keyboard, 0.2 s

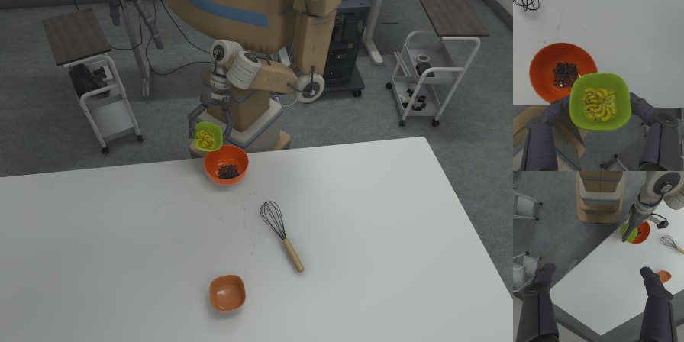R -277 486 763, 0 100 0, 79 0 -61, 126, tips 0 -74 146, 0 74 147. L -136 786 710, -26 84 -48, -89 -40 -22, 76, tips 0 49 146, 0 -44 147. Camera 914, 0 80 60, 100 0 0

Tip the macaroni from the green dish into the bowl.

L> x15
